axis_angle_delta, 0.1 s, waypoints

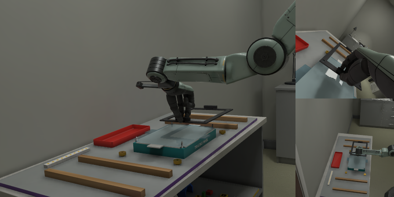R 609 -353 108, -11 -22 -97, -34 -91 24, 9, tips 20 43 148, 31 71 150, 8 70 150, -14 52 67. Base. Camera 453 878 370, 22 -96 -15, -97 -22 -6

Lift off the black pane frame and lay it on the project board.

position: -4.7 -11.3 -0.3; rotation: 0.67 -0.74 0.00 3.0; gripper: 0.0; thumb: 0.1 1.8 -0.6; index: -0.2 -1.1 -0.4; middle: -0.1 -1.2 -0.6; ring: 0.0 0.0 0.1
base: 0.0 -0.1 0.0
